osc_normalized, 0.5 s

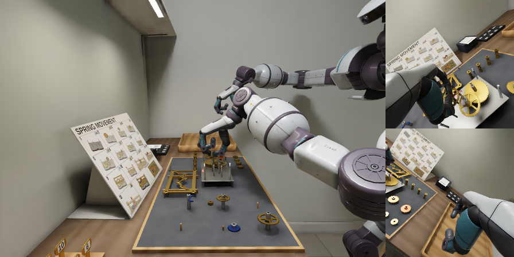R 639 -471 214, 0 -1 -100, 100 9 0, 19, tips 24 31 133, 25 86 135, 9 54 93. L 749 -30 100, 9 -1 -100, -98 16 -9, 0, tips 23 -44 133, 31 -68 136, 9 -56 78. Base. Camera 794 851 357, 3 -99 -16, -100 -2 -3

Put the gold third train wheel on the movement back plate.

[0.000, 0.000, 0.000, 0.000, 0.000, 0.000, 0.68, 0.000, 0.000, 0.000, 0.000, 0.000, 0.000, 0.000, 0.000, 0.000, -0.005, 0.002, -0.153, 0.000, 0.000, 0.000, 1.00, 0.007, 0.005, 0.006, 0.000, 0.000, 0.000, 0.000, 0.000, 0.000, 0.000, 0.000, 0.000]
